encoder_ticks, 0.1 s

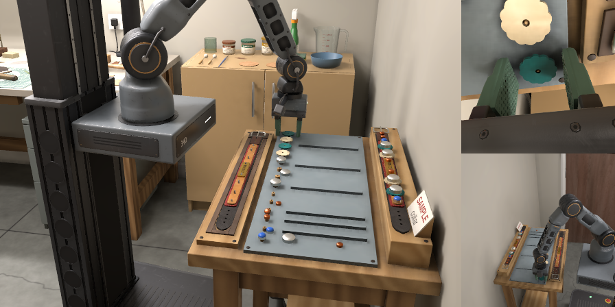R joints -31 36 118 0 26 -66, 395 205 18, 0 0 -100, -99 -13 0, 47. Torso joints 526. Base. Camera 654 -1089 528, -29 87 -41, 95 32 -1
1690,2460,3390,2049,2342,1297,47,526,0,0,2048

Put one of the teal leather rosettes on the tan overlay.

1691,2461,3390,2049,2341,1297,25,526,0,0,2048
